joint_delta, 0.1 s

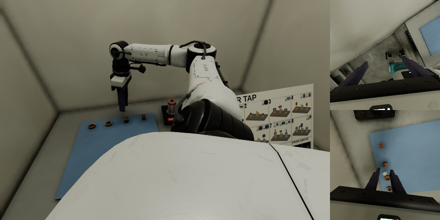R joints 31 93 -32 84 -85 83 166, 385 -609 990, 12 2 -99, -11 99 0, 36. L joints 165 31 -119 82 -31 115 -132, 316 198 1378, 0 0 -100, 0 -100 0, 128. Torso joints 407. Base. Head -79 37. Camera 86 -86 1391, 15 -79 -60, -98 -18 0

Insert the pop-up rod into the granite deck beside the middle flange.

R500500500500500500500464 B500500500
